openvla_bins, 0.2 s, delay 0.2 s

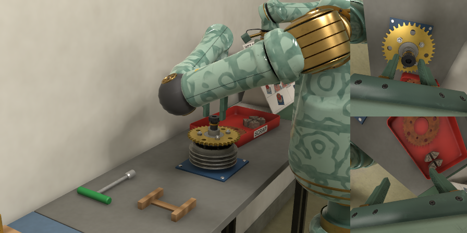R 304 -129 1487, -1 95 32, -44 -28 85, 90. L 111 -7 1284, 0 95 32, -80 -19 57, 43. Base. Camera 1402, 0 -95 -32

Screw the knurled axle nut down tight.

128 128 128 128 128 128 209 119 120 107 128 94 117 194 128 128 128
